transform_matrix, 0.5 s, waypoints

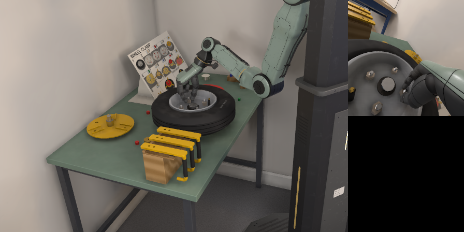R 543 216 848, 0 0 -100, 25 97 0, 4, tips 16 40 149, 25 71 150, 8 54 84, -13 50 74. Base. Camera -956 907 1647, 82 -33 -47, -42 -91 -8
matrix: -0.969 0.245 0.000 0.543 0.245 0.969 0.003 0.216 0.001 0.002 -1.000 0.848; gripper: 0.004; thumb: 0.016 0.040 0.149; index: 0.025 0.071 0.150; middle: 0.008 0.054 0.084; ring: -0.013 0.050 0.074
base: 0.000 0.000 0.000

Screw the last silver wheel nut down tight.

matrix: -0.969 0.246 0.000 0.543 0.246 0.969 0.002 0.216 0.000 0.002 -1.000 0.847; gripper: 0.012; thumb: 0.021 0.035 0.149; index: 0.021 0.078 0.150; middle: 0.008 0.054 0.083; ring: -0.014 0.050 0.074
